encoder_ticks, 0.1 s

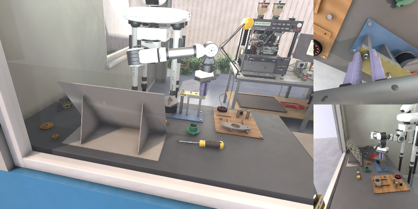R joints 3 98 -79 101 -80 99 -124, 568 371 151, 0 0 -100, 70 -72 0, 16. Torso joints 623. Base. Camera 1536 324 517, -89 -18 -43, -22 97 4
2082,3164,1150,3203,1143,3176,635,16,623,0,0,2048

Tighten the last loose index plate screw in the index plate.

2078,3147,1164,3203,1129,3194,298,0,623,0,0,2048
